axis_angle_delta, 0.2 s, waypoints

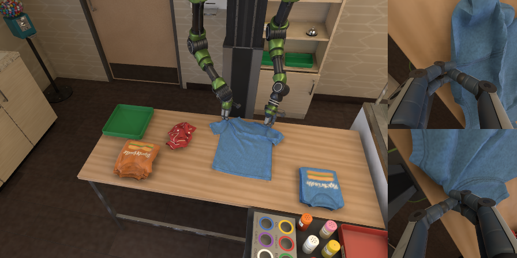R 239 -45 35, 15 0 -99, 96 -25 15, 0, tips 0 0 140, 12 3 143, -12 1 143. L 257 214 35, 8 3 -100, 85 -52 5, 0, tips 0 0 139, 12 -2 143, -12 -3 143. Base. Camera 1405 88 1190, -65 -20 -73, -23 97 -6

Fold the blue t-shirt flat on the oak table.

right position: -0.3 -0.3 -0.2; rotation: 0.15 -0.99 0.05 1.6; thumb: 0.0 1.7 -1.1; index: 0.0 -1.7 -0.9; middle: 0.0 -1.5 -0.8
left position: -0.5 0.3 -0.2; rotation: 0.86 0.47 0.22 3.5; thumb: 0.0 -1.5 -1.0; index: 0.0 1.4 -0.8; middle: 0.0 1.5 -0.9
base: 0.0 0.0 0.0
